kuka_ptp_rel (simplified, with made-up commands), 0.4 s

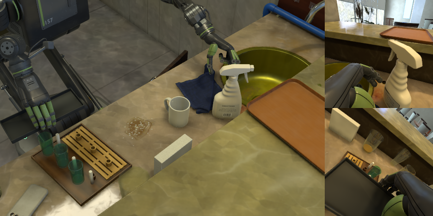R joints 83 74 -65 125 -113 86 -123, 440 -314 169, -1 0 -100, 99 -16 -1, 93, tips 16 -11 123, 21 98 126, 4 96 125, -12 97 122, -28 93 108. L joints 60 49 -52 90 40 -51 84, 670 262 138, 46 -49 -74, -83 -53 -16, 55, tips 15 -13 124, 24 -83 126, 6 -83 125, -10 -40 66, -22 -39 59. Torso joints 258. Base. Camera 1336 -747 1153, -48 51 -71, 71 70 2

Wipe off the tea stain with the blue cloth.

R: PTP_REL {A1 0.05, A2 0.00, A3 0.03, A4 0.01, A5 0.04, A6 0.05, A7 -0.01}
R: GRIP(78.6)
L: PTP_REL {A1 6.31, A2 -1.60, A3 -6.25, A4 -1.41, A5 5.01, A6 -9.22, A7 -12.04}
L: GRIP(60.2)
